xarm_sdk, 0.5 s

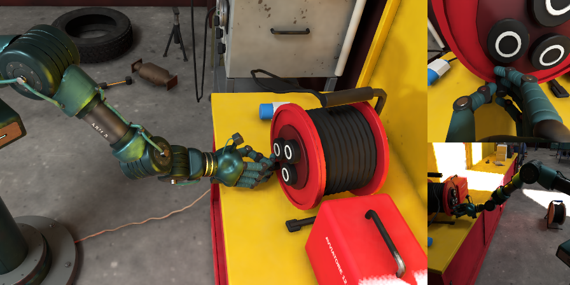R 733 537 769, 53 80 -27, 82 -57 -7, 9, tips 0 -13 142, 35 0 144, 12 11 147, -12 17 149, -35 0 144. Camera 1046 -59 1501, -45 55 -71, 75 66 3
arm.set_servo_cartesian([733.1, 537.5, 769.1, -164.6, -73.8, 40.6])
arm.set_gripper_position(61)
arm.move_thumb(0.0, -13.0, 141.7)
arm.move_index(34.5, -0.4, 143.5)
arm.move_middle(11.5, 11.2, 146.6)
arm.move_ring(-11.5, 17.4, 148.7)
arm.move_little(-34.5, -0.4, 143.5)

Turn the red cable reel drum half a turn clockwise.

arm.set_servo_cartesian([702.0, 558.8, 817.1, -115.8, -51.7, -12.9])
arm.set_gripper_position(4)
arm.move_thumb(0.0, -5.1, 138.0)
arm.move_index(34.5, -1.1, 143.5)
arm.move_middle(11.5, 1.3, 142.6)
arm.move_ring(-11.5, -2.8, 140.3)
arm.move_little(-34.5, -1.1, 143.5)
